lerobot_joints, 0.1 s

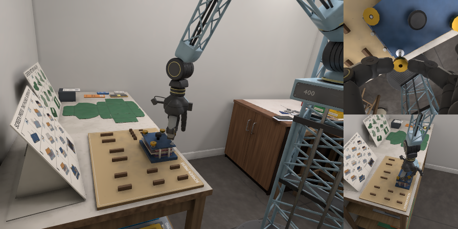R joints 24 49 -19 112 35 24 68, 524 -382 108, 0 -1 -100, -74 -68 0, 21, tips 0 -23 157, 30 101 173, 0 21 159, -30 100 174. Torso joints 715. Camera 1022 241 472, -58 -75 -32, -81 58 9
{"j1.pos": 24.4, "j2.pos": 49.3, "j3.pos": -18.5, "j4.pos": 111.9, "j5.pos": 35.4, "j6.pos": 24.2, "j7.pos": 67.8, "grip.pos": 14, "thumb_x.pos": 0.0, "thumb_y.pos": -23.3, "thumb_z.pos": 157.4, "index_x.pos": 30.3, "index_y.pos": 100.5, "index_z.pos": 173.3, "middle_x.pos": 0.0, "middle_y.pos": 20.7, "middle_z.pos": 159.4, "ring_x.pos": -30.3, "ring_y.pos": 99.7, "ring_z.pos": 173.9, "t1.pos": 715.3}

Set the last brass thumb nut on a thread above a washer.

{"j1.pos": 25.0, "j2.pos": 50.3, "j3.pos": -17.8, "j4.pos": 111.5, "j5.pos": 35.9, "j6.pos": 23.5, "j7.pos": 67.4, "grip.pos": 4, "thumb_x.pos": 0.0, "thumb_y.pos": -21.2, "thumb_z.pos": 156.4, "index_x.pos": 30.3, "index_y.pos": 101.5, "index_z.pos": 172.9, "middle_x.pos": 0.0, "middle_y.pos": 17.5, "middle_z.pos": 157.9, "ring_x.pos": -30.3, "ring_y.pos": 100.0, "ring_z.pos": 173.4, "t1.pos": 715.4}
